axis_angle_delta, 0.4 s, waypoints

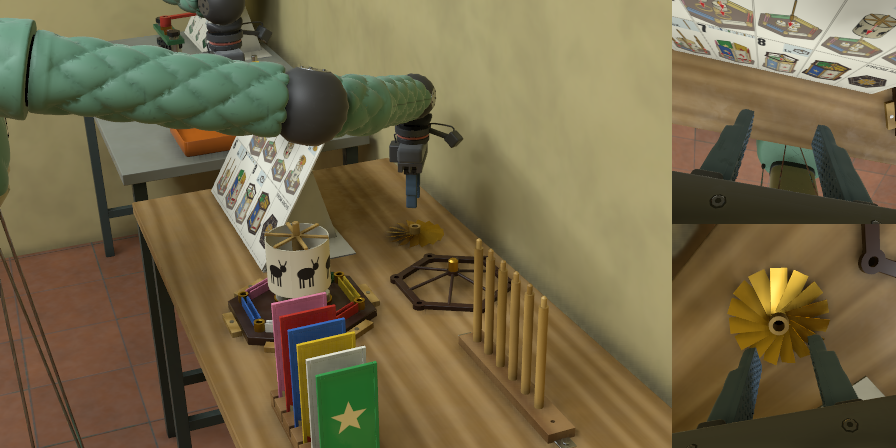R 921 54 87, -1 0 -100, -50 -87 1, 40. L 607 225 271, 0 0 -100, 0 -100 0, 50. Base. Camera 193 -1670 920, 28 86 -43, 94 -33 -4

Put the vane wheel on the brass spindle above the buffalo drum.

right position: 0.4 0.2 -6.4; rotation: 0.30 -0.82 0.49 1.1
left position: 0.0 -0.1 0.0; rotation: 0.73 -0.67 -0.10 0.1
base: 0.0 0.0 0.0
